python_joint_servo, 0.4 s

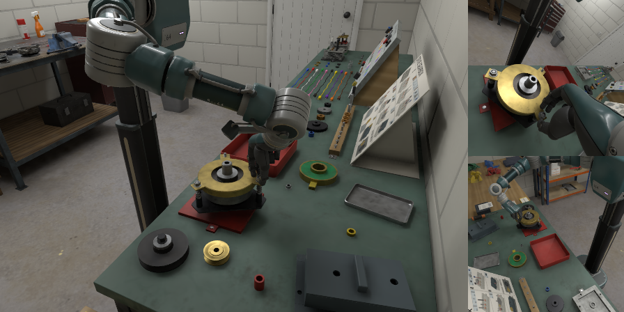R joints 79 51 -99 69 124 -87 -116, 506 -274 122, -1 0 -100, -61 79 0, 21, tips 15 28 124, 24 65 126, 6 65 126, -10 41 64, -22 39 58. Torso joints 823. Base. Camera 713 -848 534, -37 78 -51, 91 42 -2
arm.servo_j([1.386, 0.893, -1.720, 1.198, 2.168, -1.522, -2.028])
arm.gripper.move(0.021)
arm.move_thumb(0.015, 0.028, 0.124)
arm.move_index(0.024, 0.065, 0.126)
arm.move_middle(0.006, 0.065, 0.126)
arm.move_ring(-0.010, 0.041, 0.064)
arm.move_little(-0.022, 0.039, 0.058)
torso.move(0.823)
base.move(0.000, 0.000, 0.000)

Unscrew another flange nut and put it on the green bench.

arm.servo_j([1.392, 1.188, -1.768, 1.575, 2.134, -0.857, -1.193])
arm.move_thumb(0.015, 0.029, 0.124)
arm.move_index(0.024, 0.065, 0.125)
arm.move_ring(-0.010, 0.040, 0.066)
arm.move_little(-0.021, 0.039, 0.059)
torso.move(0.824)
